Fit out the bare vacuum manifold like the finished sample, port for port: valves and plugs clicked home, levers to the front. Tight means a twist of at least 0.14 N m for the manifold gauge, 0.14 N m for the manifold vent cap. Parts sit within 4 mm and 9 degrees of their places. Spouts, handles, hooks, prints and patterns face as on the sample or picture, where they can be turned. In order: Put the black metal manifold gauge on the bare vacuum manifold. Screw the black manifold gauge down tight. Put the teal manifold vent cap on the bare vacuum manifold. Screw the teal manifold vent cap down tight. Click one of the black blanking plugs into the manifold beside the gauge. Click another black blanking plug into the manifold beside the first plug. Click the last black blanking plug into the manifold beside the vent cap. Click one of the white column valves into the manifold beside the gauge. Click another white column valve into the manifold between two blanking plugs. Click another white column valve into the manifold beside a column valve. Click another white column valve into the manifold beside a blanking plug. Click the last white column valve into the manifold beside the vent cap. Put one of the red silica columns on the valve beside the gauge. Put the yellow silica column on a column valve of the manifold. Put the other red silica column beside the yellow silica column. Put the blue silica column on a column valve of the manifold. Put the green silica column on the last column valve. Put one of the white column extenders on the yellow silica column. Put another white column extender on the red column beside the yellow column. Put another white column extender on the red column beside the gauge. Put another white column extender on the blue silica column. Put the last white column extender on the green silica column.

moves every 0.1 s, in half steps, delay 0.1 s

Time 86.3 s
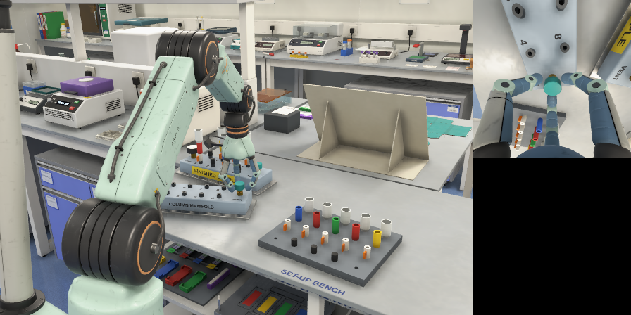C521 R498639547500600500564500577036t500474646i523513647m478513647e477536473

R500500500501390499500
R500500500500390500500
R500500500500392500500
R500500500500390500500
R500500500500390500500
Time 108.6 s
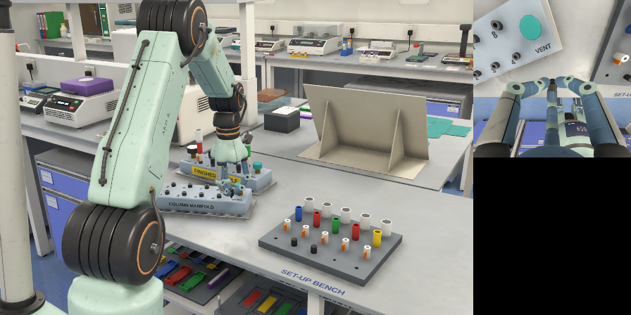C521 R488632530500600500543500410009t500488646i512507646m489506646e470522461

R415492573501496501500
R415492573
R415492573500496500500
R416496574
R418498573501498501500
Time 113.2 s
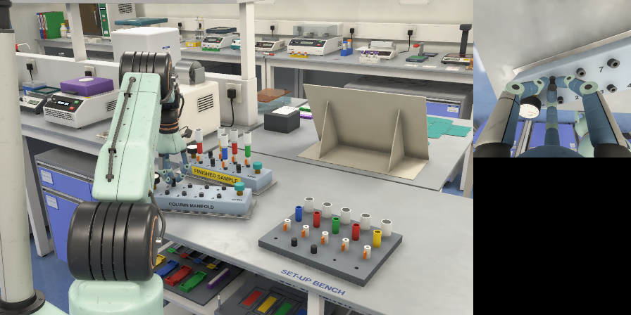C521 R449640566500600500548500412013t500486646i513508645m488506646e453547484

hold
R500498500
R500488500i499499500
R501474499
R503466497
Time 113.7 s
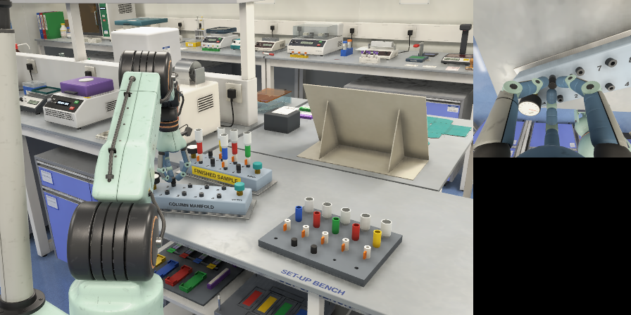C521 R449637566500600500548500412014t500485645i513508645m487507645e453546484

R506464492t500498501i501500501m498502501
R522470480t500497501i502501501
R542480463m498502501
R561488446i502501501
R575496434t500499500
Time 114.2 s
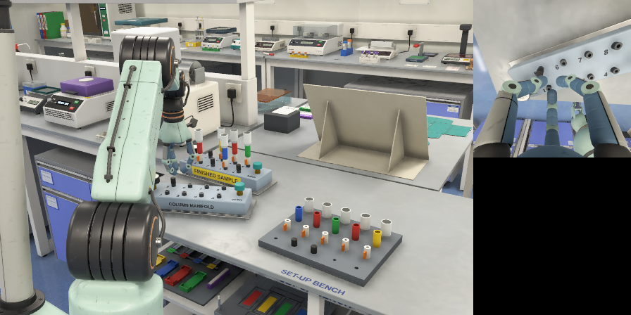C521 R458630558500600500548500412018t500482646i515508646m485509646e458536477

R579502430
R582504427
R581506428
R579508430
R581508431499500499500
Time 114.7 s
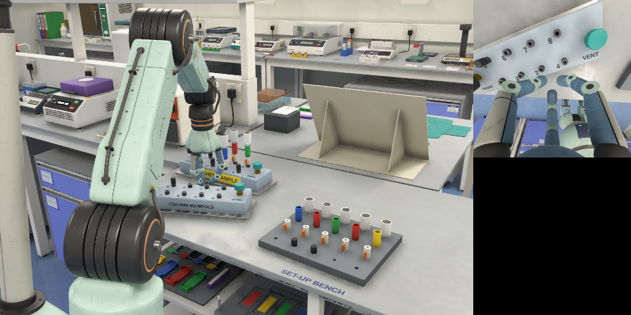C521 R482632536499600500548501412019t500482646i515509647m485509646e468524464

R582508430
R581508428
R581508428
R582508427
R582508427
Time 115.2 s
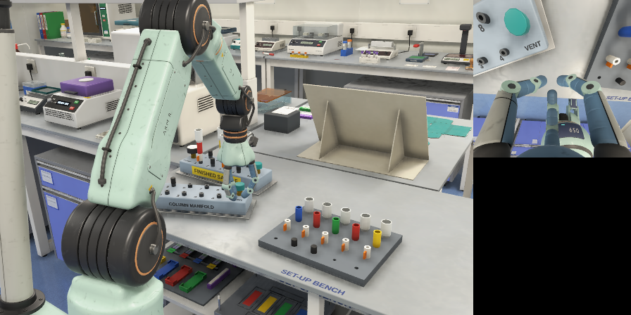C521 R502634518499600500548501412019t500482646i515509647m485509646e476518454

R581508428
R579508430
R579508430
R584508429
R582512427
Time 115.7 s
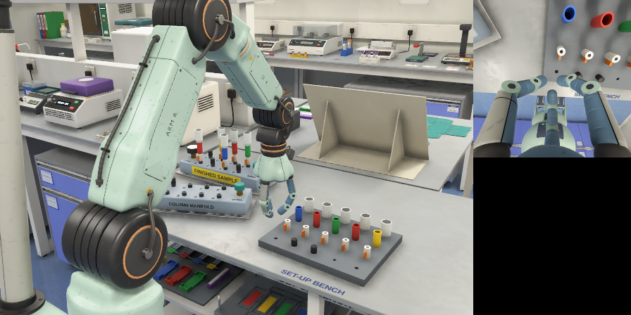C521 R524636499499600500548501412019t500482646i515509647m485509646e484516446

R579516430499498499500
R570520438
R555522451
R536522468
R518518484
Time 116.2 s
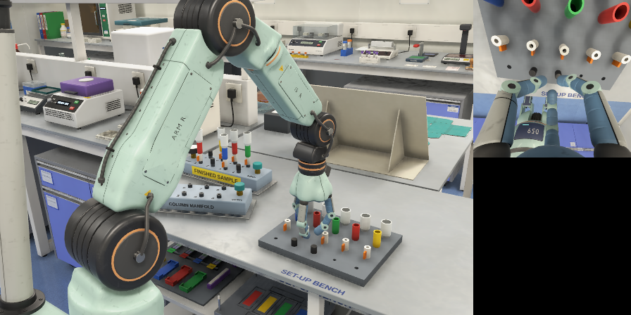C521 R540641483499600500548500413019t500482646i515509647m485509646e493519443

R506512495
hold
R500502500
hold
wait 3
R500510500
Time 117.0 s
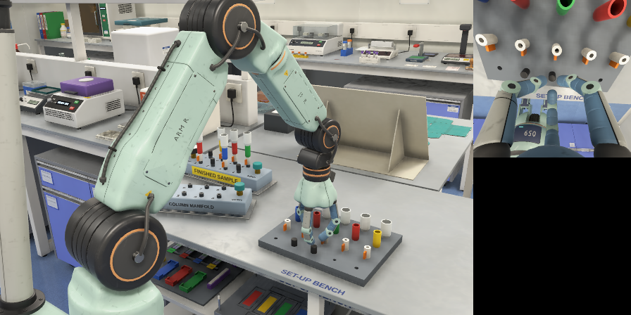C521 R541643483500600500548500413019t500482646i515509647m485509646e494519443

R501522501
R501526501
R500524500
R499522499
R500516500
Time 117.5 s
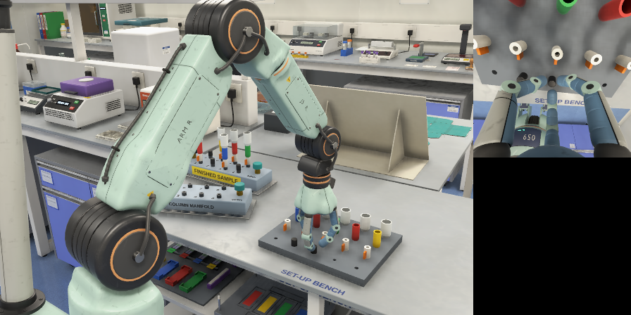C521 R541649483499600500548500413019t500482646i515509647m485509646e496522446

hold
hold
hold
Rt500505500i496498500m504498500
hold
Rt500505500i495498500m504498500
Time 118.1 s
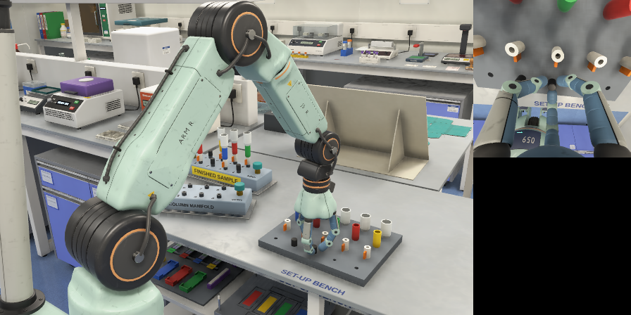C521 R541650483500600500548500413014t500485646i513508647m487508646e497523446

Rt500505500i495497500m504498500
Rt500502499i497498498m503498498
Rt500505497i492495495m508495495
R500502500t500509494i487492491m513492492
Rt500510494
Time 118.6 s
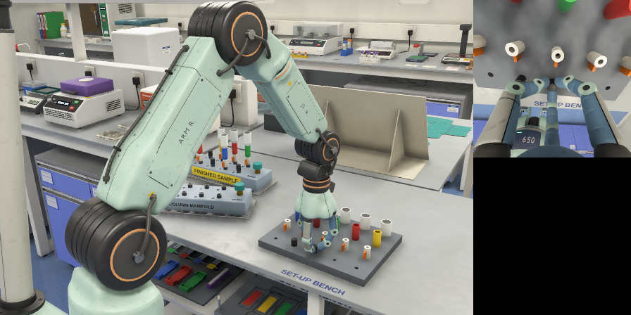C521 R541650483500600500548500413010t500487646i511506646m489507646e497523446

R500494500t500510495
R500484500
R494472505
R481458514
R461454529
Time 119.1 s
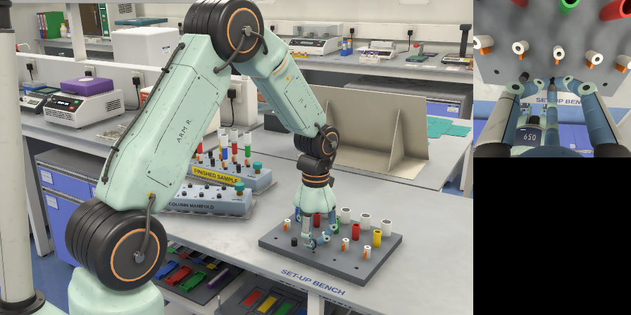C521 R539644484500600500548500412009t500487646i511506646m489506646e493520444

R440458547
R427468559
R421476565
R419482566
R415486567
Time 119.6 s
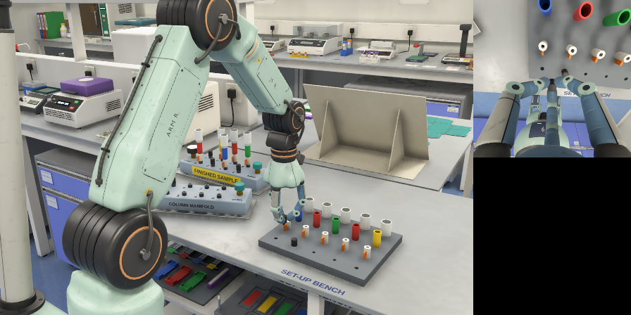C521 R520636500500600499548499413009t500487646i511506646m489506646e483516447

R417488566
R417488566
R417490566
R417490566
R417490566
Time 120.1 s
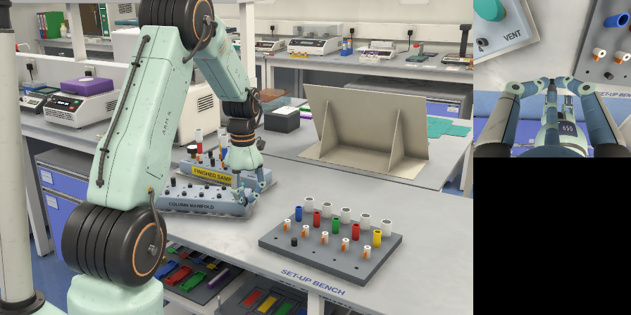C521 R497633518500600499548499413009t500487646i511506646m489506646e474517453

R417490566501498501500
R418488567
R417490566
R417492566
R418494564
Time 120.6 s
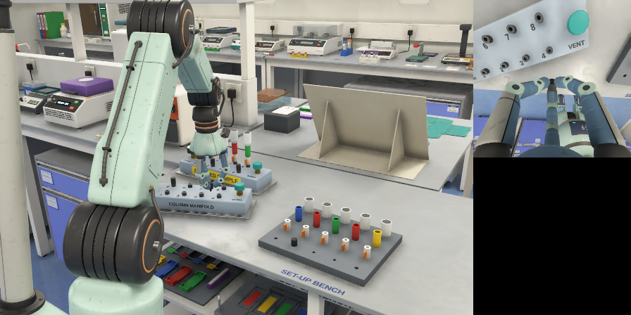C521 R475630537500600499549499413009t500487646i511506646m489506646e466522463

R421500562
R433506554
R452510540
R472514522
R487514509
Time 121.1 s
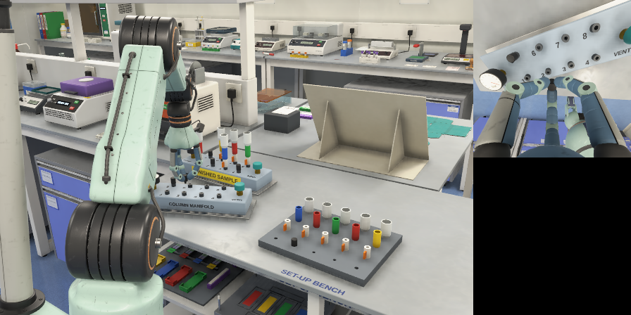C521 R459632549500600500549499413009t500487646i511506646m489506646e459530472

R497508503
hold
hold
R500502500
hold
hold
